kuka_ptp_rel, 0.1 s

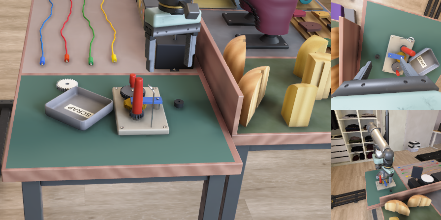R joints 28 42 36 84 -31 64 87, 626 -66 128, 0 -7 -100, -95 -31 2, 82. Torso joints 453. Camera 426 -1066 642, 17 83 -53, 99 -15 8

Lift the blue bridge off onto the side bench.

PTP_REL {A1 -0.42, A2 -0.96, A3 -1.62, A4 3.59, A5 0.05, A6 -2.99, A7 4.64}
